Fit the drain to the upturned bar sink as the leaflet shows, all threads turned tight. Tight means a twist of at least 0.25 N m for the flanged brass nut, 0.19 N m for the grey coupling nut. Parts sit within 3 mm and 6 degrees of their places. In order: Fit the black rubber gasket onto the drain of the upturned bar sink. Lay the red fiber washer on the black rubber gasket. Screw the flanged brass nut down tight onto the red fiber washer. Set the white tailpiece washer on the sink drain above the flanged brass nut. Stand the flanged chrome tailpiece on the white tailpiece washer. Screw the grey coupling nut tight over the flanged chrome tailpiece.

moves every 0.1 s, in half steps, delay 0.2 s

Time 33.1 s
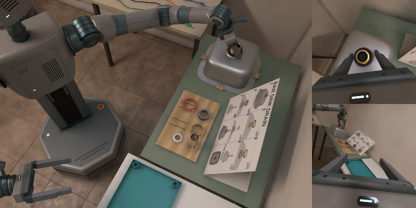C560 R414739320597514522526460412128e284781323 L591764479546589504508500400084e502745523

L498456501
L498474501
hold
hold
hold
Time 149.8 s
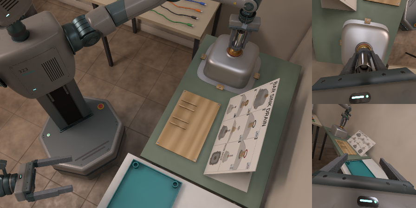C560 R415739321596514522526459412128e285781323 L588761480500600500407500536054e510699514

L497496503500650500500
L497496503499646498500
L497496503499632498500
L496496501500614500500
L497496500500578500500
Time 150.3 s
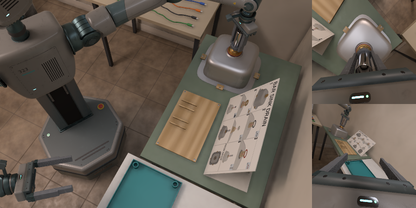C560 R415739321596514522526459412128e285781323 L588761480500600500469500595054e510701514

hold
hold
L497496503
hold
L497496503
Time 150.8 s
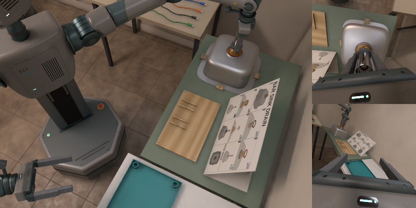C560 R415739321596514522526459412128e285781323 L588761480500600500520500598054e510701514

L497496503500500500515
hold
hold
hold
L496498501499498498500
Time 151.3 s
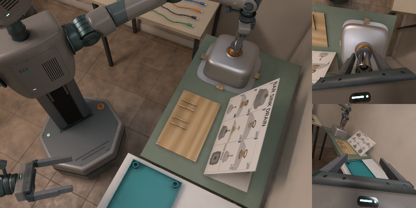C560 R415739321596514522526459412128e285781323 L588761481500600500520500598069e510701514

L496498501499484498500
L496498501500464500500
L496496501500428500500
L496496501500394500500
L497496500500368500500
L497496500500354500500
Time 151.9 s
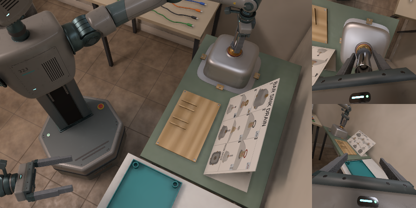C560 R415739321596514522526459412128e285781323 L588761481500600500499500600069e510701514

L496496501500350500500e503498495
L496498501500348500500
L496498501499348498500
L496498501499348498500
L496496501499348498500
